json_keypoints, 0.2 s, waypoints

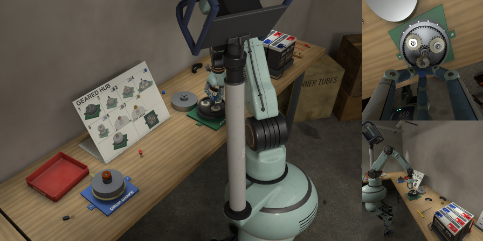R 397 -233 127, 0 0 -100, -73 -69 0, 13, tips 0 -15 146, 13 7 146, -12 7 146. Base. Camera -510 840 1133, 57 -53 -63, -69 -73 -1
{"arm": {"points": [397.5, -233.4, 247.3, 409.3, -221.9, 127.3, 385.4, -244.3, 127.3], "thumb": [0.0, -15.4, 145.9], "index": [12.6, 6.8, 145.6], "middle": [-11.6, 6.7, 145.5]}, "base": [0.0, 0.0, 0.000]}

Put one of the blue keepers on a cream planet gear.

{"arm": {"points": [397.1, -233.7, 228.8, 403.9, -227.0, 108.8, 389.3, -240.8, 108.8], "thumb": [0.0, -6.2, 141.7], "index": [0.7, -0.3, 138.8], "middle": [-0.8, 0.8, 139.7]}, "base": [0.1, -0.1, 0.000]}
